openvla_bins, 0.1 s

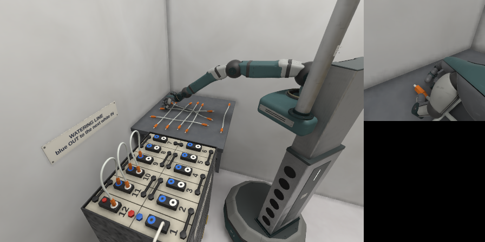R -143 -104 1306, -63 75 22, -32 -51 80, 18, tips 16 23 107, 17 70 107, 7 43 75. Base. Camera 1479, -1 -84 -54

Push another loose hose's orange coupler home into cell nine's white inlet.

126 132 131 128 128 128 47 128 128 128 128 128 128 128 128 128 128 128 128
